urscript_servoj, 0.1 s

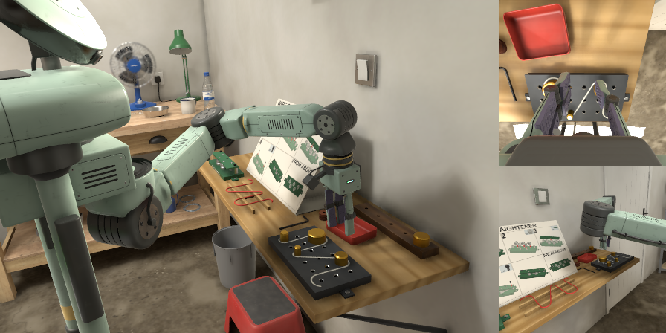R joints -33 104 76 111 77 95 116, 650 -193 95, 9 -3 -100, -28 -96 0, 41. Torso joints 569. Base. Camera 32 -711 536, 54 76 -35, 80 -60 -6
servoj([-0.5709, 1.8079, 1.3296, 1.9302, 1.3498, 1.6641, 2.0239])
rq_move(169)
set_torso([0.569])
set_base([0.000, 0.000, 0.0000])

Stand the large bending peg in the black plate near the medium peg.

servoj([-0.4601, 1.8101, 1.3796, 1.7570, 1.3927, 1.6563, 2.0940])
rq_move(141)
